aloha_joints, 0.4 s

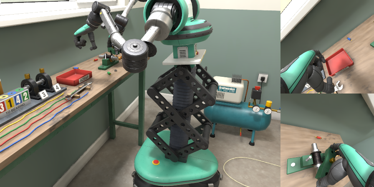R joints 120 13 -118 113 -104 90 -41, 435 -29 899, 1 -1 -100, 75 -66 1, 96, tips 15 -8 123, 21 113 119, 5 111 124, -12 102 123, -29 104 103. L joints 9 64 10 138 54 -88 38, 422 289 971, 1 1 -100, -100 0 -1, 31, tips 16 -15 107, 16 -78 108, 6 -44 75, -10 -40 66, -22 -39 60. Torso joints 230. Base. Camera -218 1233 1227, 32 -86 -40, -94 -35 1
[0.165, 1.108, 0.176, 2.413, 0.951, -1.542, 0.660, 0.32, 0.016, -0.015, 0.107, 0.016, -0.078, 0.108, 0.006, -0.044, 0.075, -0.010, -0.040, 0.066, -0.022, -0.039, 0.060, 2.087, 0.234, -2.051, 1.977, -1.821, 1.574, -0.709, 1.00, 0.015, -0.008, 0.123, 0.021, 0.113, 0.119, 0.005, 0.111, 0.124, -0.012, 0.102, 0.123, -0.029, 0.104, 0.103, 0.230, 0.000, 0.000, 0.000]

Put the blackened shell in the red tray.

[0.159, 1.107, 0.181, 2.414, 0.950, -1.542, 0.659, 0.32, 0.016, -0.015, 0.107, 0.015, -0.078, 0.107, 0.006, -0.044, 0.075, -0.010, -0.040, 0.067, -0.020, -0.039, 0.060, 2.120, 0.251, -2.024, 1.985, -1.793, 1.598, -0.733, 0.94, 0.012, 0.016, 0.125, 0.020, 0.092, 0.125, 0.004, 0.093, 0.126, -0.010, 0.102, 0.122, -0.028, 0.104, 0.103, 0.230, 0.000, 0.000, 0.000]
